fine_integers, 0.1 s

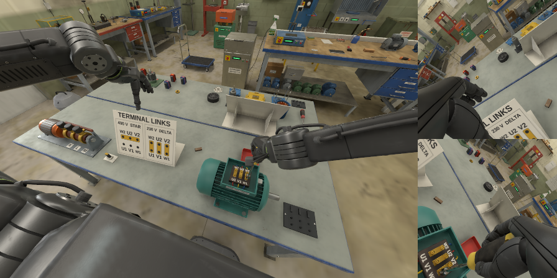R 418 -42 404, 1 -8 -100, 93 37 -2, 22, tips 12 28 104, 18 61 105, 3 65 104, -10 59 102, -23 60 92. L 443 369 528, 0 0 -100, -98 -21 0, 81, tips 13 10 103, 18 -89 104, 3 -90 105, -11 -90 102, -24 -88 86. Base. Camera 126 26 802, 61 21 -77, 33 -94 0
41776,-4178,40380,17253,25592,-962,2226,1173,2816,10441,1767,6119,10477,313,6485,10425,-1050,5875,10244,-2313,6030,9154,44285,36927,52812,24411,-19754,4,8060,1261,1037,10329,1774,-8903,10426,337,-8953,10525,-1054,-9010,10210,-2366,-8787,8574,0,0,0

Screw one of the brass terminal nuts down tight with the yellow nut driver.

41792,-4734,40225,9381,29334,-630,707,1630,5436,9334,1699,4509,10053,363,5650,10221,-1049,5872,10246,-2312,6082,9154,44342,37015,52740,24416,-19750,-6,8060,1261,1037,10329,1775,-8903,10426,337,-8953,10525,-1056,-9010,10210,-2368,-8786,8575,-9,5,1
